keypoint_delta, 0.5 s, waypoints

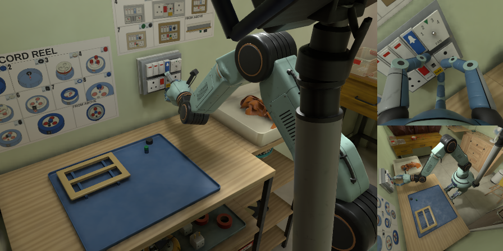R -57 482 1089, -32 1 95, 45 88 15, 32, tips 0 -30 147, 9 5 140, -26 18 147. Base. Camera 663, 1 53 85, 100 -1 0

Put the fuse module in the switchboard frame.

R494500509507513502493485498t500516494i500500500m520486491 B500500500
